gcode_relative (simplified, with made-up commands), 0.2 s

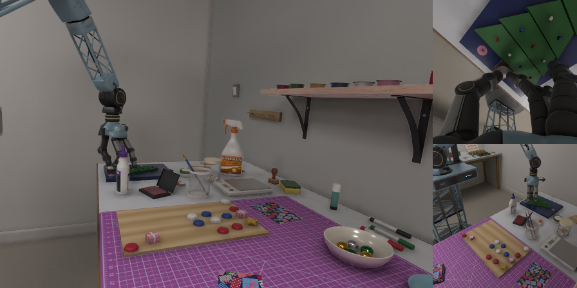R 497 527 59, 0 0 -100, 66 -76 0, 6, tips 0 -17 176, 30 94 176, 0 13 179, -30 102 174. Camera 329 -695 344, 48 86 -15, 88 -48 7

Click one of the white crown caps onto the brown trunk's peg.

G91 G1 X-0.3 Y0.1 Z-0.5 A0.0 B0.0 C0.0 S0.0
